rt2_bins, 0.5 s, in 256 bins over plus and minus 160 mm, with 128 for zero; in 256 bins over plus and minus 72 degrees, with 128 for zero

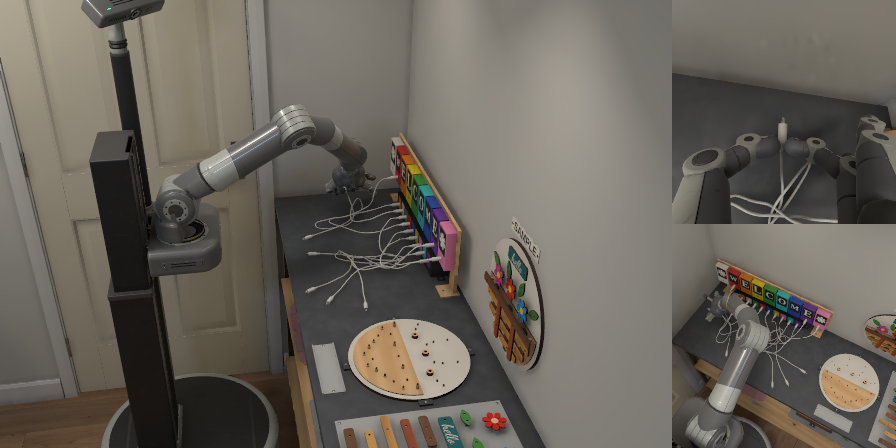R 613 417 915, 5 60 -80, 99 6 11, 4, tips 0 -16 158, 30 105 172, 0 11 161, -30 96 176. Base. Camera 215 -1890 2144, 13 85 -50, 99 -16 -1

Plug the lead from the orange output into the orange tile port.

0 129 100 164 126 128 74 255 128 130 126 128 129 128 128 123 124 128 132 126 128 128 128
